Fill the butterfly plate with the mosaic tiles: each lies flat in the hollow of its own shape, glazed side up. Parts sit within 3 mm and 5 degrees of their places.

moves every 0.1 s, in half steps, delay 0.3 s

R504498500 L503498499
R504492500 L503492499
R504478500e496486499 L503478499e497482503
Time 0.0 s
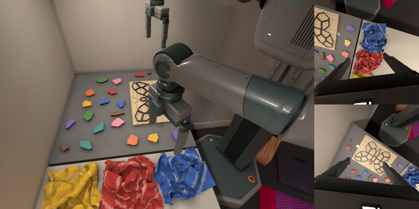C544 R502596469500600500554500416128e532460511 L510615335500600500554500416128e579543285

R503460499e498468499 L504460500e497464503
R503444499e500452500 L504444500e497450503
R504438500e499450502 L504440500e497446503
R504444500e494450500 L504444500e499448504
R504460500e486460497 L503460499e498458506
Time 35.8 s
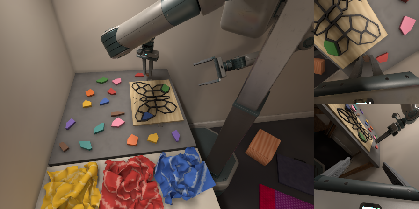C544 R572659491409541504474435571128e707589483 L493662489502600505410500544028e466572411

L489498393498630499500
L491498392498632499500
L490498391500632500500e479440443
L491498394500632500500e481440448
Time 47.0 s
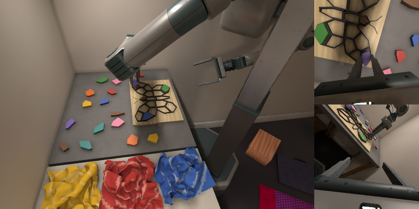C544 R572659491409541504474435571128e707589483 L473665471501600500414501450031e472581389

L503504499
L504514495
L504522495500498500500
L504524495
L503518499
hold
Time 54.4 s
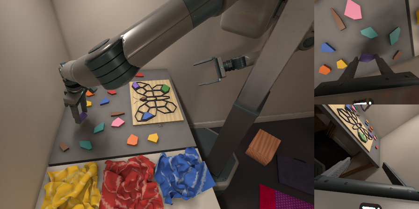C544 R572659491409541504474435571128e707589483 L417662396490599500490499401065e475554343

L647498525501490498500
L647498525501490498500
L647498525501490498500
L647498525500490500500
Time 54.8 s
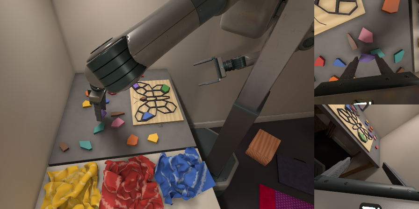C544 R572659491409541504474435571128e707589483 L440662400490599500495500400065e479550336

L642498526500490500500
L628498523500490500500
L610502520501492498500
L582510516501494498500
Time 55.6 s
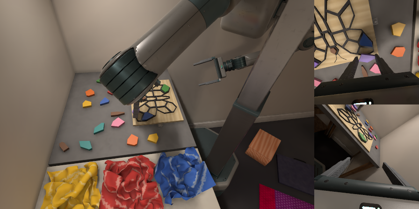C544 R572659490409541504474435571128e707589483 L480662407490600500505500400065e485555332

hold
hold
hold
hold
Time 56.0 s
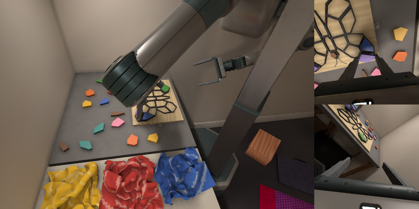C544 R572659490409541504474435571128e707589483 L483665407491600500506500400065e486558333

hold
L501498503
L500498504
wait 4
L503508499
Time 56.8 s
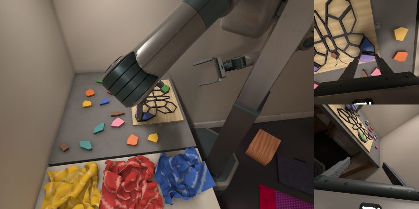C544 R572659490409541504474435571128e707589483 L483665407491600500506500400065e486558333

L503518499500498500500
L503526499
L502524501
L502516501
hold
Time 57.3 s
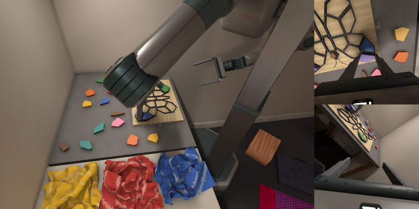C544 R572659490409541504474435571128e707589483 L483667407491600500506500400065e486559333

hold
hold
L502500501500500500510
L502500501500500500505
hold
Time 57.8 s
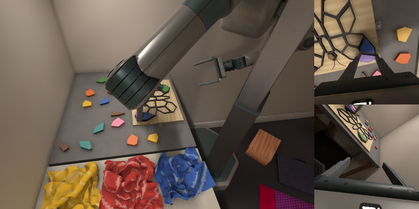C544 R572659491409541504474435571128e707589483 L483670407491600499506500400065e487561334

hold
L501490503
L501472503
L489460496
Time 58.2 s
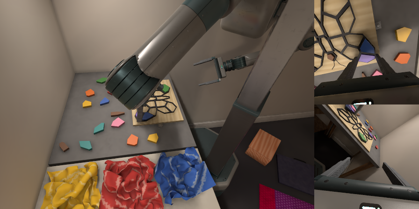C544 R572659491409541504474435571128e707589483 L483670407491600499506500400070e487561334

L468460482499496502500
L441472465499494502496
L414484451499490502500
L393492438499488502500
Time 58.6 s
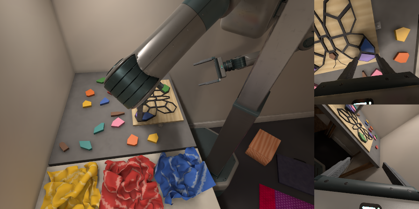C544 R572659491409541504474435571128e707589483 L483667407491600499506500400070e486559333

L382496432499486502500
L379498429499486502500
L377498428499486502500
L377496428499486504500
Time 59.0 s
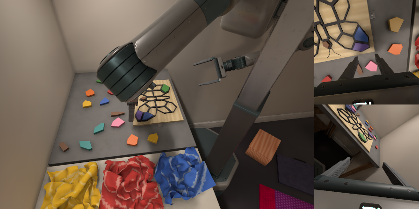C544 R572659490409541504474435571128e707589483 L471663400490599498511500401066e484551330

L377496430500486504500
L379496431500486504500
L377498428500486504500
L379498429499486502500
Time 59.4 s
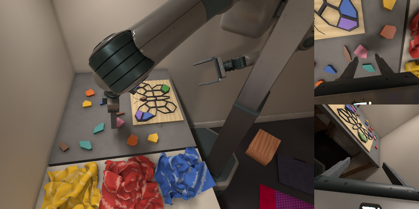C544 R572659490409541504474435571128e707589483 L451664389490599497519499402066e483544329

L379498429499486504500
L379496431499486504500
L379496431499488504500e482526532
L388502434499488504500
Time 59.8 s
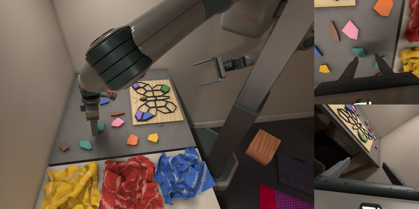C544 R572659490409541504474435571128e707589483 L431664377488599497526500403066e482543330

L400512441499490504500
L425522455499490504500
L448526468
L468522482
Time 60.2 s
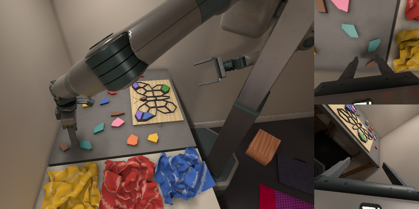C544 R572658490409541504474435571128e707589483 L411664366488599496533500406066e479547334

L485516490
hold
hold
hold
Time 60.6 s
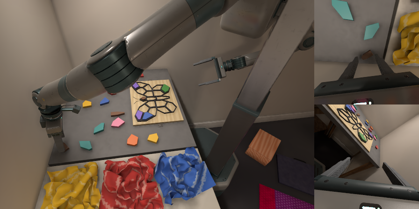C544 R572659491409541504474435571128e707589483 L401668360487599495537500407066e477554340

L502498501
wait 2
L503508499500498500500
L503518497500496500500
L503522497
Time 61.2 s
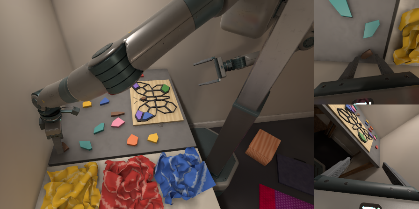C544 R572659491409541504474435571128e707589483 L400669359486599494537500407066e477556342

L503518499
L500508500500498500500
L502502501
hold
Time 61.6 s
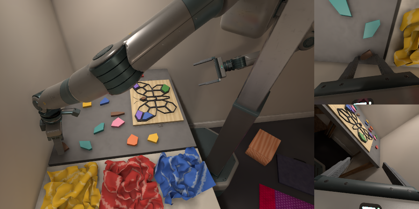C544 R572659491409541504474435571128e707589483 L400671359487599494538500408066e477557343

L502498501500500500481
hold
L502496501
hold
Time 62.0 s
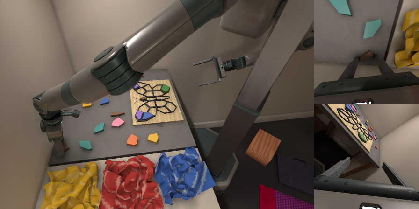C544 R572659491409541504474435571128e707589483 L400673359487599494539500408066e477559344

L502496501500500500493
L502498501500500500504
hold
hold
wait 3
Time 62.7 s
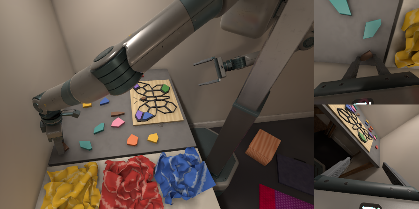C544 R572659491409541504474435571128e707589483 L400673359487599494539500408053e477559344

L503476499
L507454503499502502500
L523434517499514502500
L548432542500530500500
L583448570501552498500
L609470592501568498500
L624486607501580498500
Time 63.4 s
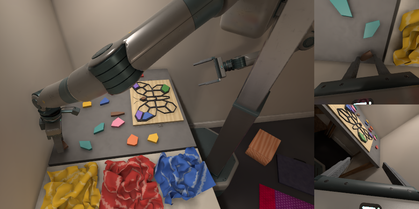C544 R572659491409541504474435571128e707589483 L400668359486599494538500407053e477554340

L632494616503584499500
L635498617501586498500
L635498617503586499500
L635498617501586498500e499502502
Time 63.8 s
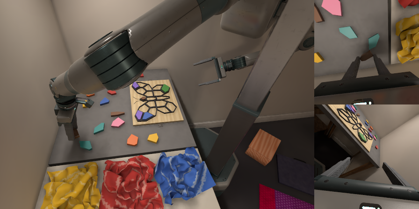C544 R572659491409541504474435571128e707589483 L415662372485599499506499400053e480545332

L634498615501586498500
L634498616501586498500
L634498616503586499500
L636498615503586499500
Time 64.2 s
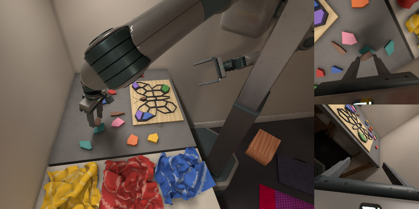C544 R572659491409541504474435571128e707589483 L436661391486599506459500409053e481543330

L637496613502586501500
L634496615500586500500
L635496613500586500500
L635496613500586500500
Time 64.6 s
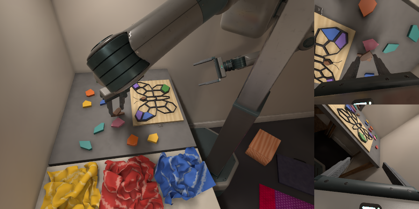C544 R572659491409541504474435571128e707589483 L457662409491599512421500438053e481548333

L634498610500584500500
L619500598500574500500e488572579
L601502585501562498500
L575508562501546498500
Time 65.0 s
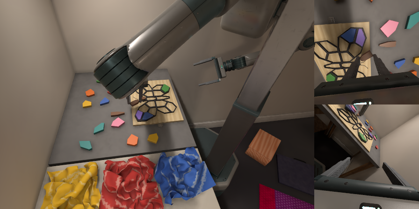C544 R572659490409541504474435571128e707589483 L479661427497599515402500482053e480559341

L552516543501532498500
L529518524500520500500
L517516511
hold
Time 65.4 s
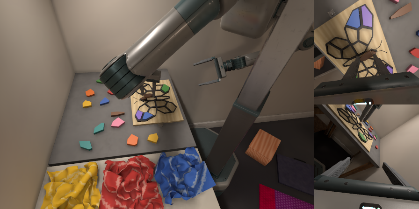C544 R572659491409541504474435571128e707589483 L496662441503599515402500519053e478570353

hold
hold
hold
L502512501
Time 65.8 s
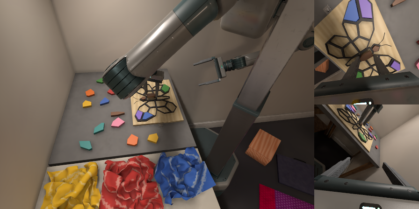C544 R572659491409541504474435571128e707589483 L500665445505599514404500528053e479573356

L503522499
L503528499
L501526498
L500516500
hold
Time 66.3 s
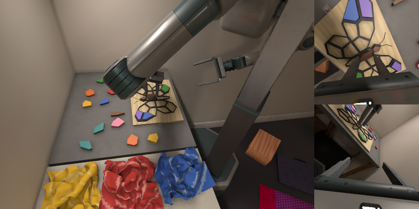C544 R572659491409541504474435571128e707589483 L500666445505599514404501528053e479574357

hold
hold
L502502501500500500510
L502502501500500500505
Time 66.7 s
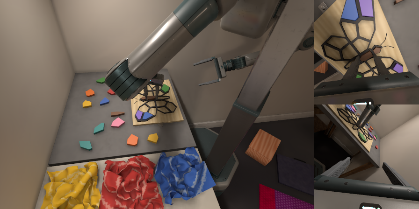C544 R572659491409541504474435571128e707589483 L500669445504599514404500528053e480575357

hold
hold
L502500501
L502484501
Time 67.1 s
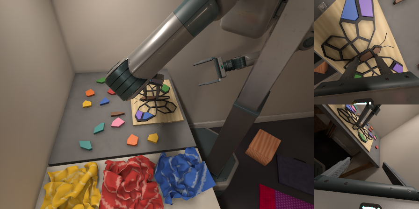C544 R572659491409541504474435571128e707589483 L500669445504599514404500528060e480576357

L500466496
L492460476498498499500
L486464448496496500503
L476480410494494500500
L468490381493492502500
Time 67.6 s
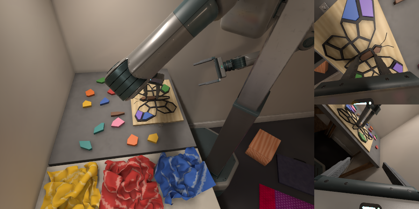C544 R572659491409541504474435571128e707589483 L500668444504599514404500528058e480575356

L462496362493490502500
L461498355493490502500
L459498352493490502500
L459498352491488501500
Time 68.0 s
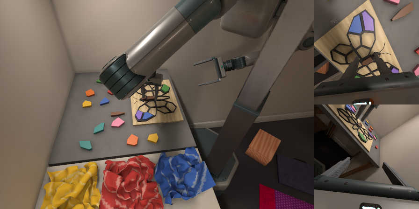C544 R572659491409541504474435571128e707589483 L496664433504599512403501525061e479566348

L461498353491488501500
L461498355491488501500
L459498354491490501500
L460500357493490502500
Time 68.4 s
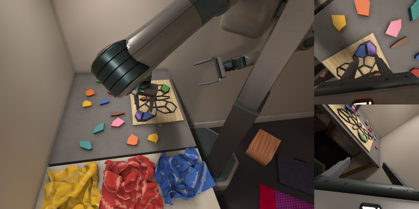C544 R572659490409541504474435571128e707589483 L490664409502600508402501519061e481551333

L463508371492490504500
L471518391492492504500
L478524421495494502500
L486526448
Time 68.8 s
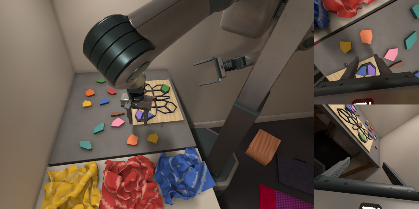C544 R572659490409541504474435571128e707589483 L483664386502600504401501513061e483535325

L493520472
L499512487
hold
L500502500
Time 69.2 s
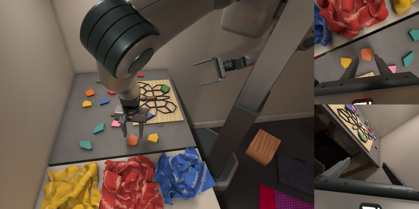C544 R572658490409541504474435571128e707589483 L479667371500600501400500509061e485530323

hold
hold
hold
L501508503498498499500
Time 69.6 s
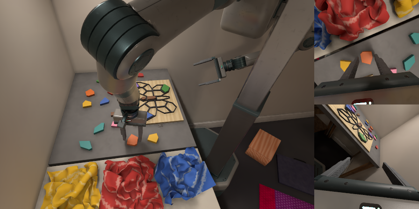C544 R572658490409541504474435571128e707589483 L478669369500600501400500509061e485531323

L501518503
L500520504
L501516503500498500500
hold
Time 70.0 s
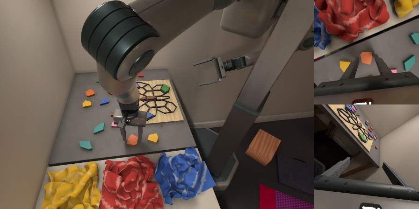C544 R572659490409541504474435571128e707589483 L478670369500600500400500509061e485531323

hold
L502500501
L502498501500500500481
hold
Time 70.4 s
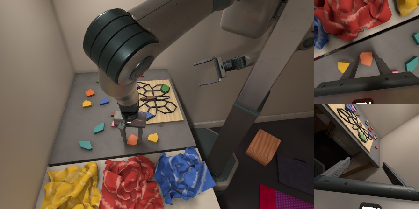C544 R572659490409541504474435571128e707589483 L478673369501600500400501508061e485534324

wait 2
L501494503499500502493
L501478503499500502504
L502456505
L505440526500504500500
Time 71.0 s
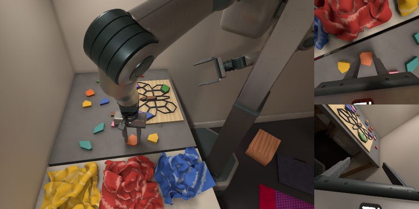C544 R572659490409541504474435571128e707589483 L478673369501600500400501508048e485534324

L510434553500508500500
L519450591501514498500
L527470617500518500500
L532488638500522500500
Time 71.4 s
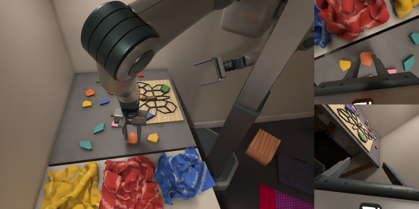C544 R572658490409541504474434571128e707589483 L478668370500600500400500508048e485530323

L533496645500522500500e478598554
L532498647500524500500
L529498644500522500500
L529498628500520500500
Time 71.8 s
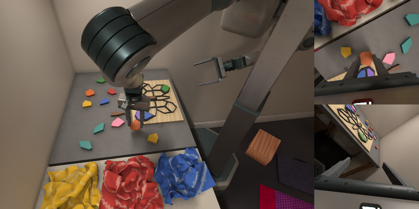C544 R573659490409541504474435571128e707589483 L482662386500600500401500517048e483536325

L523502609502518501500
L519510580
L515516557502508501500
L510518531
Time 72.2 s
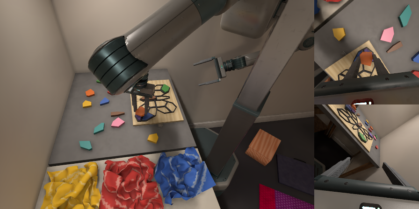C544 R572659491409541504474435571128e707589483 L487662409500600500404501529048e479552336

L506514517500504500500
L504508508
hold
hold
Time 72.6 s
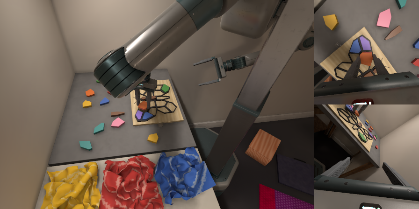C544 R572659491409541504474435571128e707589483 L489664420500600500406500534048e478561344

hold
L501510498
L501522498500498500500
L503528499
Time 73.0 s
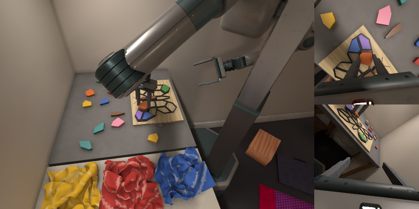C544 R572659491409541504474435571128e707589483 L489665421501600500407500535048e478562345

L502524501
L502516501
hold
L502502501
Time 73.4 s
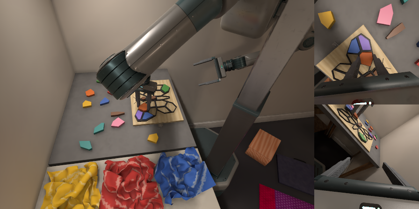C544 R572659491409541504474435571128e707589483 L489669421501600500406501535048e479564345

hold
hold
L502502501499500502510
L502502501499500502505
hold
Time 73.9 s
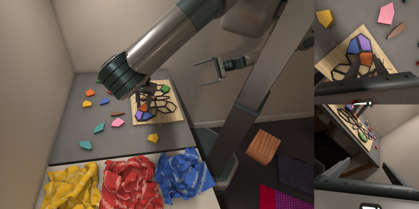C544 R573659491409541504474435571128e707589483 L489670421501600500406500535048e479565346

hold
L500490500
L500472500
L499460515500498500500
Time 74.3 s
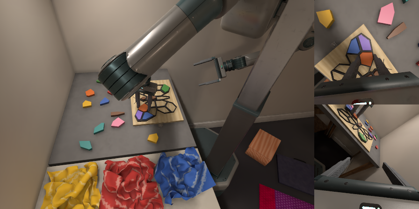C544 R572659491409541504474435571128e707589483 L489670421500600500406500535053e479565346

L497460537500492500500
L494472568500486500519
L491484599500478500500
L486492623500474500500
